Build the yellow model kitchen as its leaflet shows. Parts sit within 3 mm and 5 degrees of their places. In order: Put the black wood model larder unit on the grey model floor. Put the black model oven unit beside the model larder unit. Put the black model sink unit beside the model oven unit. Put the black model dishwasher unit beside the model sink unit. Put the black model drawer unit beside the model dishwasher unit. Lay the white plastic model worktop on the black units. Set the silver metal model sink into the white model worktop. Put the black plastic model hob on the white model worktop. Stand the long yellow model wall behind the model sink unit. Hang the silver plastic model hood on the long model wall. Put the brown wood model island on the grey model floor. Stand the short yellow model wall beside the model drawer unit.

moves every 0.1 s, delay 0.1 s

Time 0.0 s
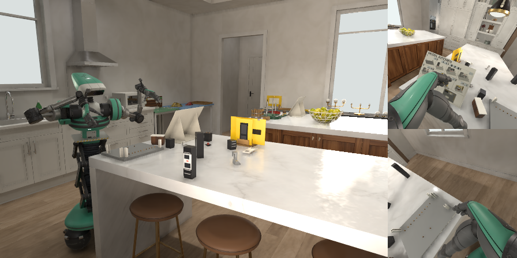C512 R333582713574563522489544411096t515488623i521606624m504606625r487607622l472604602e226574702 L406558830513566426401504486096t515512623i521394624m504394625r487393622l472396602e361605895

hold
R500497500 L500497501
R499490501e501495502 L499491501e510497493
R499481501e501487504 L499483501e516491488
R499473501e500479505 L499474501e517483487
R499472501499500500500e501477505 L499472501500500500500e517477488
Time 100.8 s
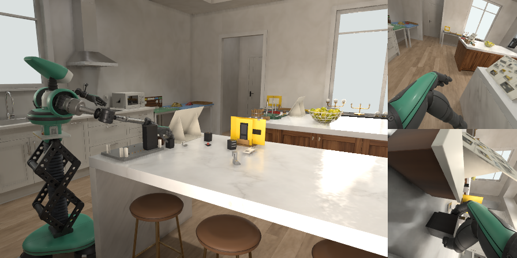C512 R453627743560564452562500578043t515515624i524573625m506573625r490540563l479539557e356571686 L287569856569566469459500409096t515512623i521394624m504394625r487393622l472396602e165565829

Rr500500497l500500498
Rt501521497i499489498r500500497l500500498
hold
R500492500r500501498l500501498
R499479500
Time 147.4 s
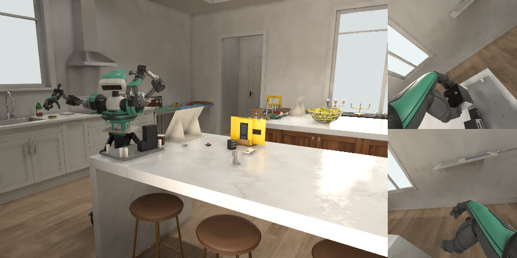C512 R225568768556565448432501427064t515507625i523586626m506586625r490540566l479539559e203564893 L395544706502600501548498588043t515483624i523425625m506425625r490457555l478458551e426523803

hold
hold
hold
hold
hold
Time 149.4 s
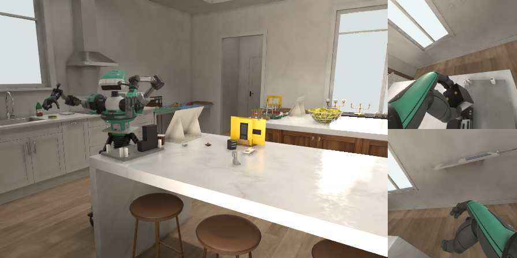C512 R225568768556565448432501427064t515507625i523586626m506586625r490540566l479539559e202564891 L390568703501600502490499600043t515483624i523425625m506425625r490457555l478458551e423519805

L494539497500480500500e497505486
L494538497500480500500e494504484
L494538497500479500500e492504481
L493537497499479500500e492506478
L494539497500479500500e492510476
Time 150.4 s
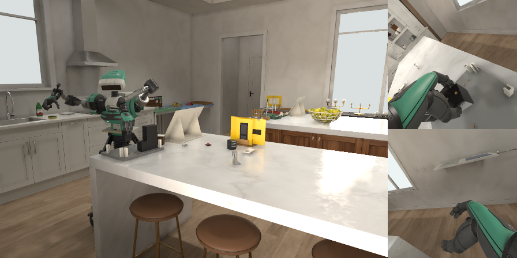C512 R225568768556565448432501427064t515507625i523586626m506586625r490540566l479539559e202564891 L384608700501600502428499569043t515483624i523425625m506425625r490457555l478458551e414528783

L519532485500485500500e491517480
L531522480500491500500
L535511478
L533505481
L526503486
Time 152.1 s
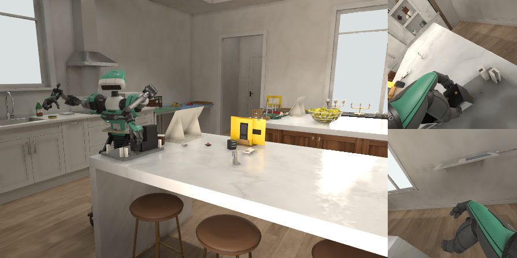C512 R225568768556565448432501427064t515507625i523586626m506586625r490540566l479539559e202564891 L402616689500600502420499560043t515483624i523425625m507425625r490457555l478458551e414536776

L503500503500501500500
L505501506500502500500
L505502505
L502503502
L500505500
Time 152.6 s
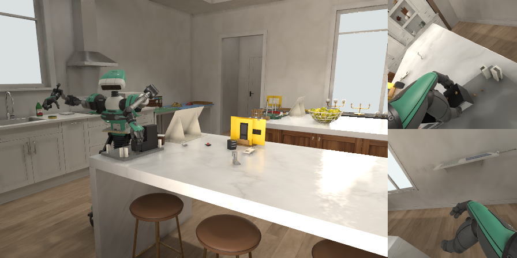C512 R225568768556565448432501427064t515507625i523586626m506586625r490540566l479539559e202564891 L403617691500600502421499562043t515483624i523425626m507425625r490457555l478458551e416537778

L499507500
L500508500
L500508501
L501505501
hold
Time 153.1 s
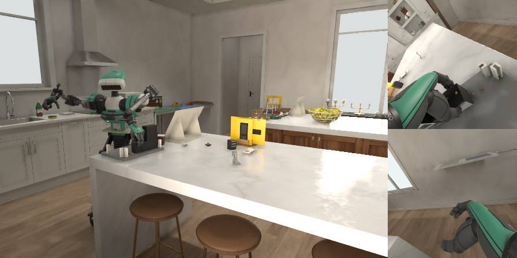C512 R225568768556565448432501427064t515507625i523586626m506586625r490540566l479539559e202564891 L403621691500600502421499562043t515483624i523425626m507426625r490457555l478458551e416538777

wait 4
L500501500
hold
hold
Lt501489498i500505499m500506498
Lt500499500i500501500m500501500
Lt500501500i500499500m500499500
L500500500t500501500i500498500m500498500
Lt500501500i500497500m500498500
Lt500502500i500497500m500497500
Lt500508500i500492500m500492500r500502504l500501503
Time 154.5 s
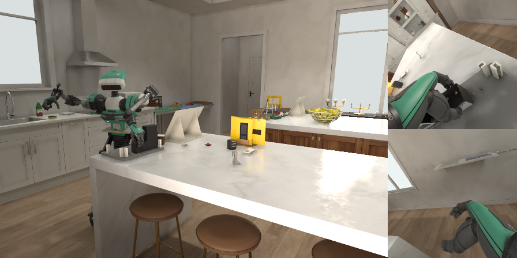C512 R225568768556565448432501427064t515507625i523586626m506586625r490540566l479539559e202564891 L403621691500600502421499562049t515486625i524422626m507423625r490457555l478458551e416538777

Li500492500m500491500
Lt500505500r500502507l501502506
Lr500500504l501501503
Lr500500504
Ll500500502
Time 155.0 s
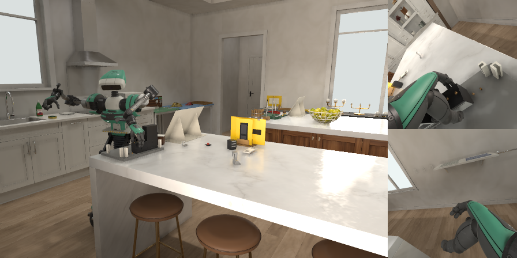C512 R225568768556565448432501427064t515507625i523586626m506586625r490540566l479539559e202564891 L403621691500600502421499562064t515493625i524414626m507414625r490459563l478460556e416538777

Lm499500500r500500502
Lr500500502
Ll501500502
Lr500501501
L500492500r500501501
L500479500
L499464502
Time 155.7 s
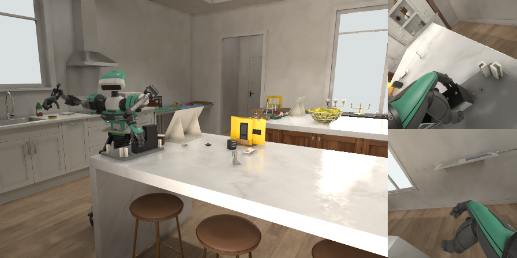C512 R225568768556565448432501427064t515507625i523586626m506586625r490540566l479539559e202564891 L403619691501600502421499562064t515493625i524414626m506414625r490460566l479461559e416537778

L497453507
L495448512
L492447517
L491447520
L490448521e502481520
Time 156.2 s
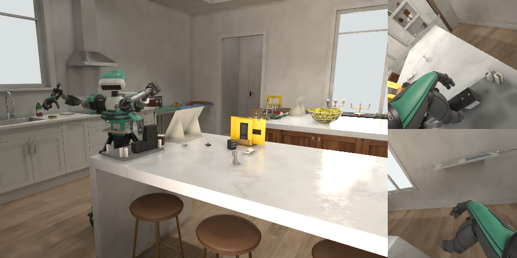C512 R225568768556565448432501427064t515507625i523586626m506586625r490540566l479539559e202564891 L401595696500600502421499562064t515493625i524414626m506414625r490460566l479461559e420529787

L490448521
L490447521
L491450520
L492455518
L494463514
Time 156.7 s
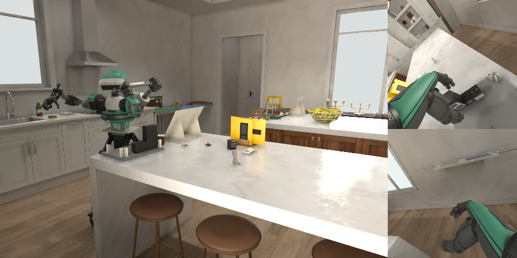C512 R225568768556565448432501427064t515507625i523586626m506586625r490540566l479539559e202564891 L395567707500600502421499562064t515493625i524414626m506414625r490460566l479461559e419521796

L495471511
L496480507
L498491504
hold
hold
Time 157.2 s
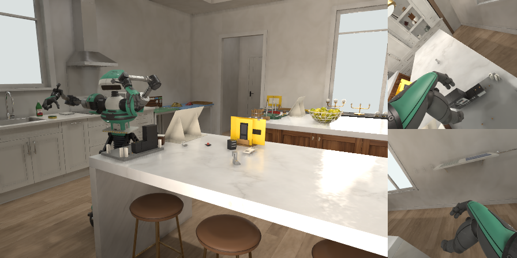C512 R225568768556565448432501427064t515507625i523586626m506586625r490540566l479539559e202564891 L394558711501600502421499561064t515493625i524414626m506414625r490460566l479461559e418519798

hold
B497500499
B488501495
L500499501 B474503490
L502497504499500500500 B460505485
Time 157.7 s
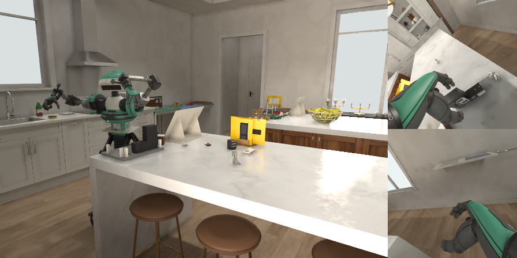C512 R225569771555565448431501428064t515507625i523586626m506586625r490540566l479539559e205564897 L393559712501600503422499563064t515493625i524414626m506414625r490460566l479461559e419519801

B448506481
B440507478
B435508476
L500500501 B434509475
B437509475
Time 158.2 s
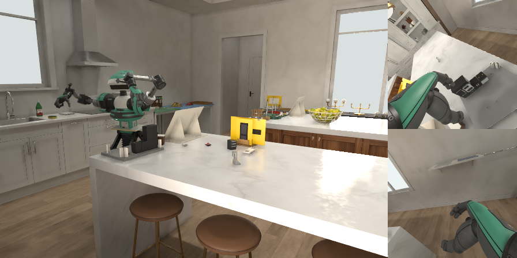C512 R234568813550565443425501434064t515507625i523586626m506586625r490540566l479539559e222564934 L396558739501600502428499569064t515493625i524414626m506414625r490460566l479461559e428519821

B442508478
B451506481
B462504486
B475502490
B488501496
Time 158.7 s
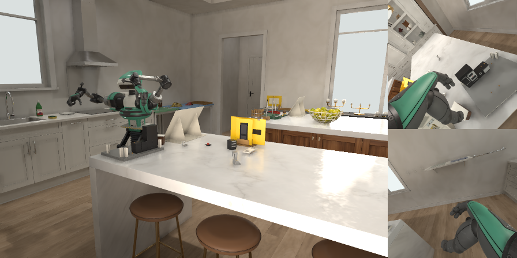C512 R242567837547565440421500438064t515507625i523586626m506586625r490540566l479539559e237564961 L400558754501600501432500573064t515493625i524414626m506414625r490460566l479461559e436519836

B491500496
B482500493
B467500488
B453500483
B443499479
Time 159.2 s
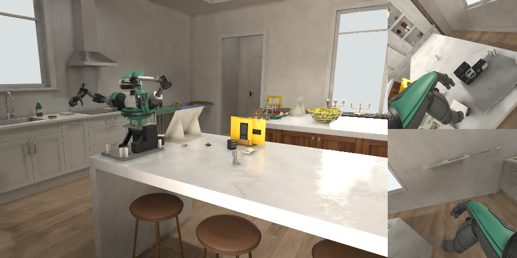C512 R243569848546565440420501441064t515507625i523586626m506586625r490540566l479539559e244564975 L399559760501600503434499575064t515493625i524414626m506414625r490460566l479461559e439519844

B435499477
B433500476
B435500476
B439500477
B446500480
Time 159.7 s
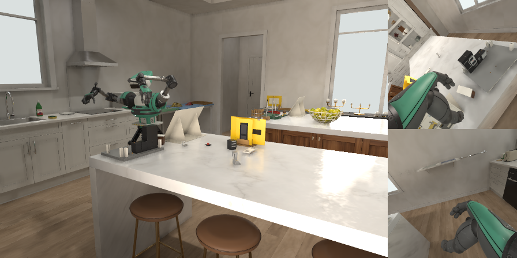C512 R255568888540565435415501448064t515507625i523586626m506586625r490540566l479539559e266564999 L403558788501600502440499580064t515493625i524414626m506414625r490460566l479461559e449519866

B455500483
B468499488
B482499493
B491500496
B488500495
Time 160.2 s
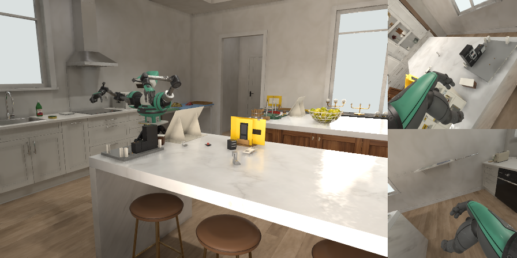C512 R261568906537565434413500451064t515507625i523586626m506586625r490540566l479539559e277564999 L405558800501600501443500582064t515493625i524414626m506414625r490460566l479461559e454519876

B474499490
B459498485
B446499481
B438499478
B434499476
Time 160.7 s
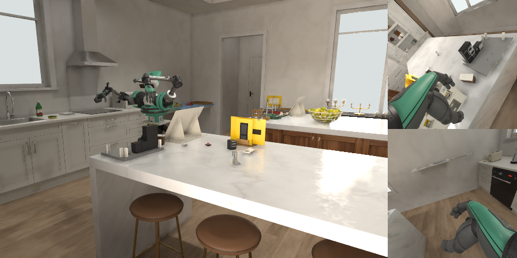C512 R270568929534565432410501456064t515507625i523586626m506586625r490540566l479539559e293564999 L408558816501600501448500585064t515493625i524414626m506414625r490460566l479461559e462519889

B435498476
B439499477
B446499480
B456499483
B468499488
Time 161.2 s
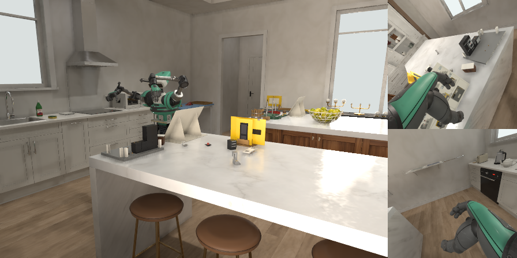C512 R288567964528565429407500463064t515507625i523586626m506586625r490540566l479539559e317564999 L415558841501600501455500589064t515493625i524414626m506414625r490460566l479461559e473519907

B483499493
B492501498
B490505498
B479511496
B467516493
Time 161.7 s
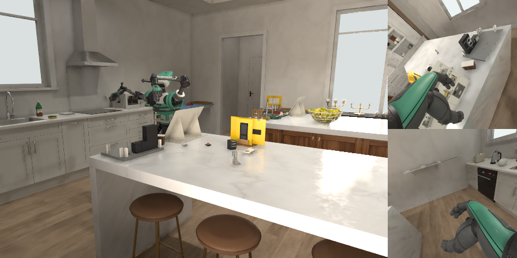C512 R291569968528565429407502465064t515507625i523586626m506586625r490540566l479539559e326564999 L417559842502600502456499590064t515493625i524414626m506414625r490460566l479461559e479519911

B457520492
B451523490
B448525489
B448525489
B450524490
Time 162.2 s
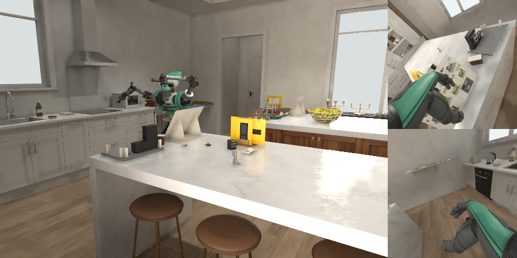C512 R316568982525565428405501468064t515507625i523586626m506586625r490540566l479539559e354564999 L438558852501600501459499591064t515493625i524414626m506414625r490460566l479461559e501519918

B455522491
B462519492
B470514493
B481509496
B492504498
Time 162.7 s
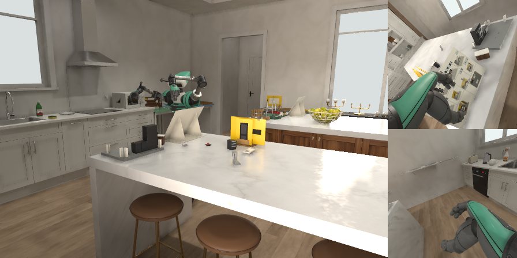C512 R336567992523565427405500470064t515507625i523586626m506586625r490540566l479539559e376564999 L454558859501600501462499592064t515493625i524414626m506414625r490460566l479461559e517519923

B497505499
B496510498
B491519497
B487526496
B484533495
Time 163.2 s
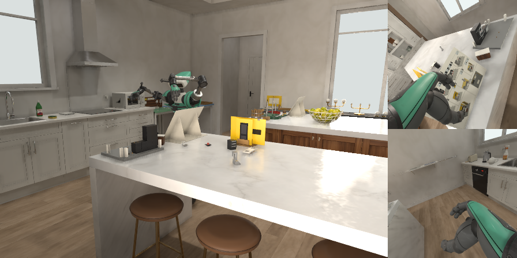C512 R340569990523565427404501471064t515507625i523586626m506586625r490540566l479539559e383564999 L457558856502600501462500593064t515493625i524414626m506414625r490460566l479461559e524519920

B482538494
B480543493
B479545493
B478546493
B478546493
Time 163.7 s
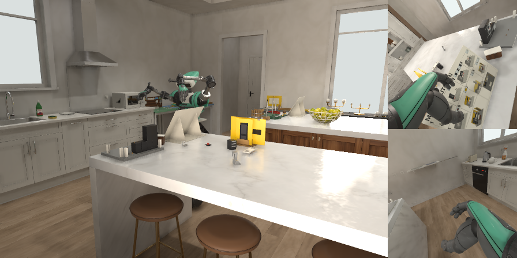C512 R365568983521565427404501473064t515507625i523586626m506586625r490540566l479539559e407564999 L479558846502600501465499594064t515493625i524414626m506414625r490460566l479461559e543519909

B479546493
B480543493
B482539494
B484534494
B487528495
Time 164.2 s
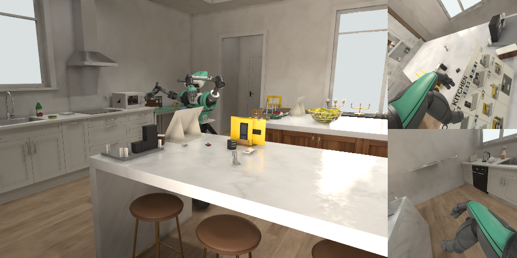C512 R385568976519565426403500476064t515507625i523586626m506586625r490540566l479539559e431564999 L496558837501600501467499594064t515493625i524414626m506414625r490460566l479461559e562519898

B490521496
B494513498
B497506499
B498505499
B498511498
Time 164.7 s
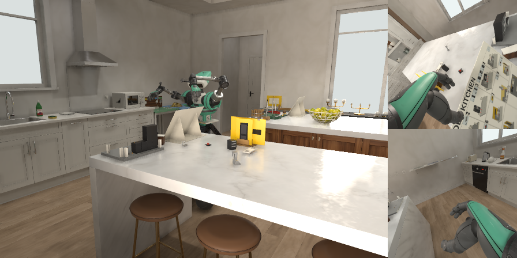C512 R390568975518565426403501476064t515507625i523586626m506586625r490540566l479539559e438564999 L499558835501600501468499595064t515493625i524414626m506414625r490460566l479461559e568519895

B496519496
B494528493
B492535491
B491542490
B490546489
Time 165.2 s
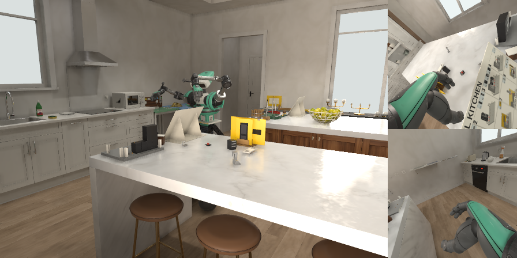C512 R403568967516565426402501479064t515507625i523586626m506586625r490540566l479539559e452564999 L509558824502600501470499595064t515493625i524414626m506414625r490460566l479461559e577519884

B489549488
B489551487
B489553487
B489553487
B489552488
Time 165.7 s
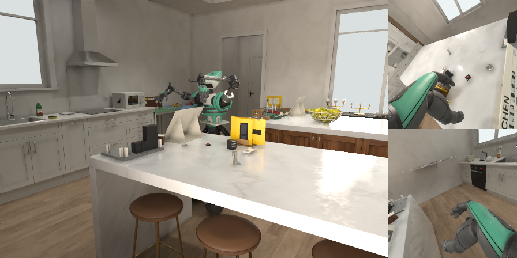C512 R420568957513565425401501483064t515507625i523586626m506586625r490540566l479539559e477564999 L520558809502600501474499597064t515493625i524414626m506414625r490460566l479461559e592519864

B489548488
B490544489
B492538491
B493532493
B495525494
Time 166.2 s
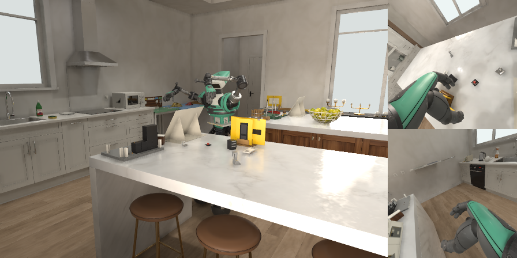C512 R436568946510565425401500487064t515507625i523586626m506586625r490540566l479539559e496564999 L531558795501600501478499597064t515493625i524414626m506414625r490460566l479461559e605519848

B496517495
B498509498
hold
hold
hold
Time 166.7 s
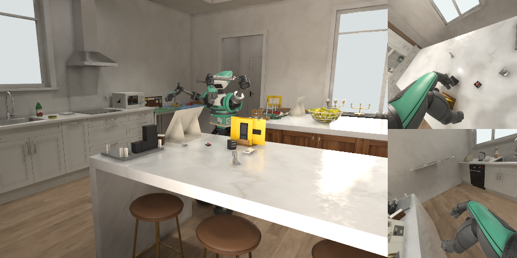C512 R439568944510565425401501487064t515507625i523586626m506586625r490540566l479539559e500564999 L533558793502600501478499598064t515493625i524414626m506414625r490460566l479461559e607519844

hold
hold
hold
hold
hold
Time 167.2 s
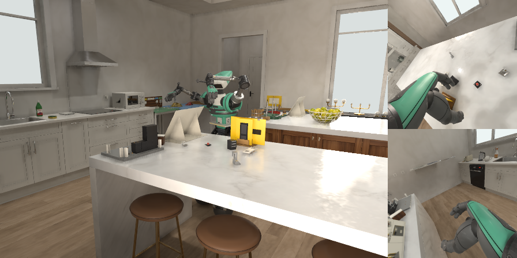C512 R439568944510565425401501487064t515507625i523586626m506586625r490540566l479539559e500564999 L533558792502600501478499598064t515493625i524414626m506414625r490460566l479461559e607519844

L505508491500499500500t500501500i500498500m500498500
L512517480500498500500t500504500i500496500m500496500
L519526470500496500500
L522529465500496500500
L524532462500495500500
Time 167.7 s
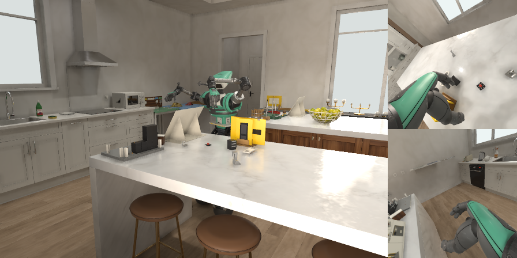C512 R439568944510565425401501487064t515507625i523586626m506586625r490540566l479539559e500564999 L539567782502600501474499597071t515497625i524410626m506410625r490460566l479461559e610524841

L524533462500495500500
L524533462499495500500
L523533462499495500500
L523533461499495500500
L524533461499495500500
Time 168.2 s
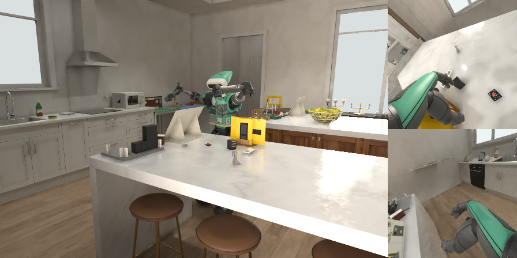C512 R439568944510565425401501487064t515507625i523586626m506586625r490540566l479539559e501564999 L551584763501600501466499594072t515497625i524410626m506410625r490460566l479461559e613533835

L524533462499496500500
L524533462499496500500
L523532462500495500500
L523532462500495500500
L520529465499496500500
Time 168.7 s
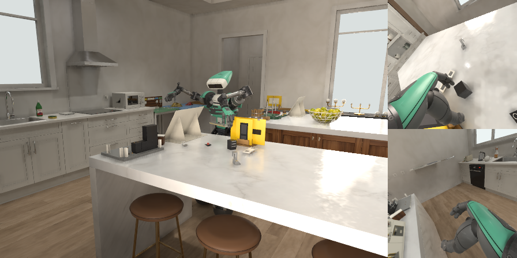C512 R439568944510565425401501487064t515507625i523586626m506586625r490540566l479539559e501564999 L565603742502600502458499591072t515497625i524410626m506410625r490460566l479461559e609542830

L518525470499496500500
L514519476499497500500
L510515482499498500500
L506508490
hold
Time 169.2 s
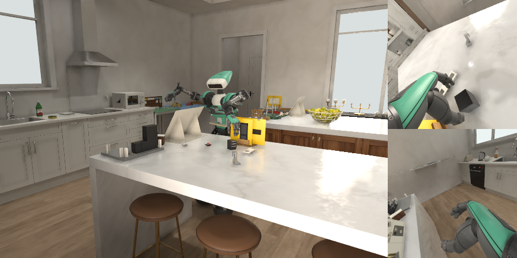C512 R439568944510565425401501487064t515507625i523586626m506586625r490540566l479539559e500564999 L570611732502600502455499589072t515497625i524410626m506410625r490460566l479461559e602548826

hold
hold
hold
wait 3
L500514501
L500527501
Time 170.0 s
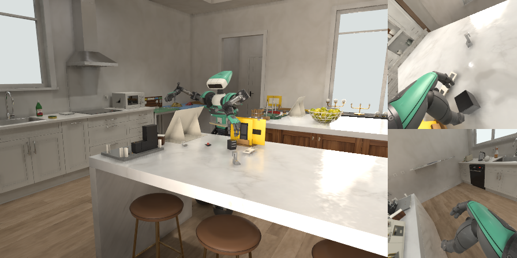C512 R439568944510565425401501487064t515507625i523586626m506586625r490540566l479539559e500564999 L570612732501600501455500589072t515497625i524410626m506410625r490460566l479461559e602548826

L500532501
L500526500
L500521500
L500516500500500501500
L500508501
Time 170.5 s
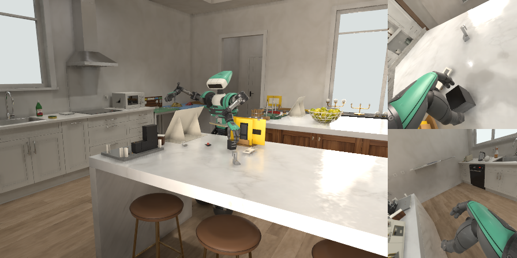C512 R439568944510565425401501487064t515507625i523586626m506586625r490540566l479539559e500564999 L571625732502600501455500589072t515497625i524410626m506410625r490460566l479461559e601552825

hold
L500500500
L500500500
Lt500498500i500501500m500503500
Lt500496500i500504500m500505500
Lt500496500m500505500
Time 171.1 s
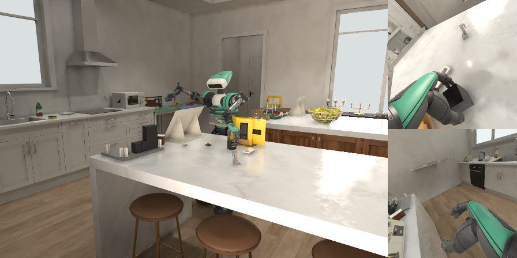C512 R439568944510565425401501487064t515507625i523586626m506586625r490540566l479539559e500564999 L570626732501600501455499589070t515496625i524411626m506411625r490460566l479461559e601553825

Lt500496500i500504500m500505500
Lt500496500i500504500m500505500
Lt500496500i500504500m500505500
Lt500496500i500504500m500505500
Lt500496500i500505500m500505500
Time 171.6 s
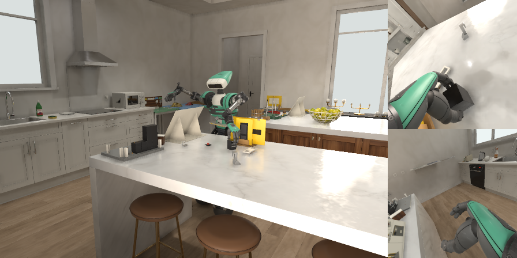C512 R439568944510565425401501487064t515507625i523586626m506586625r490540566l479539559e500564999 L571626732501600501455499589055t515489625i524418626m506420625r490460566l479461559e601553825

Lt500496500m500505500
Lt500496500i500505500m500505500
Lt500496500i500505500m500505500
Lt500501500i500506500m500501500
Li500506500
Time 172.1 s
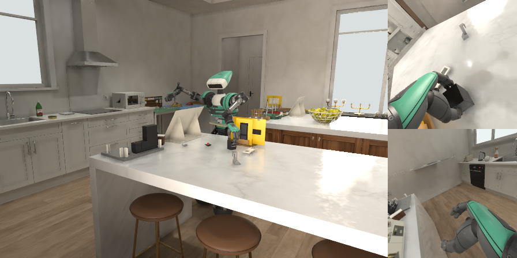C512 R439568944510565425401501487064t515507625i523586626m506586625r490540566l479539559e500564999 L571626732501600501455499589046t516486625i524425626m506426626r490460566l479461559e601553825

Lt500495499i500502499m500503499
Lt500485498i500504499m500507498r500500498l500500498
Lt501478496i499507498m500509497r500500497
Lt501478496i499509498m500510497r500500497l501500497
Li499511498m500511497r500500497
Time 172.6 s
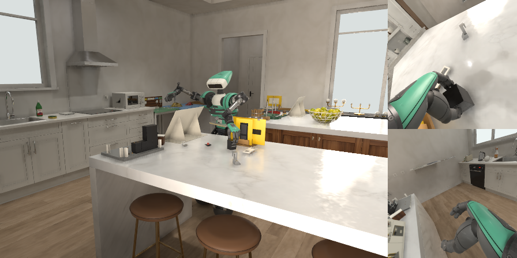C512 R439568944510565425401501487064t515507625i523586626m506586625r490540566l479539559e500564999 L571626732501600501455499589043t515484624i524426625m506427625r490460563l479461557e601553825

Lr500500497l501500498
Lt502479496r500500497l500500498
Lr500500497l500500498
L500497500
L500485501500501500500r500499497l500499498
L499473504500502500500
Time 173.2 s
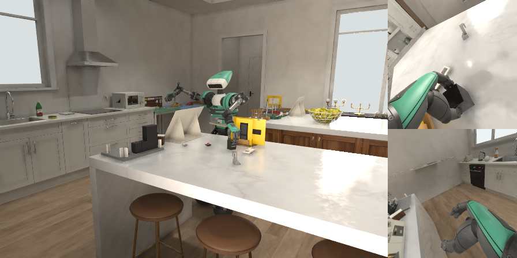C512 R439568944510565425401501487064t515507625i523586626m506586625r490540566l479539559e500564999 L570624732501600501455499589043t516484624i524427625m506427625r491460559l479460554e602552825

L495468513500508500500
L492471523500514500500r499499499l500499498e533486510
L489474529500518500500
L488477531500520500500
L487478531500520500500r500499499
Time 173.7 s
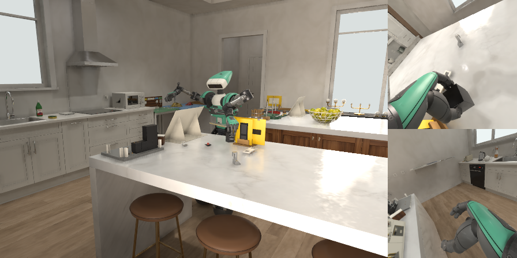C512 R439568944510565425401501487064t515507625i523586626m506586625r490540566l479539559e500564999 L566610743501600501477500597043t516484624i524427625m506427625r490459557l478459551e617548830

L487478531500520500500
L487477531501520500500e525503510
L487477531501520500500e520493512
L488476531500519500500e517486514
L488477531500519500500e515486514
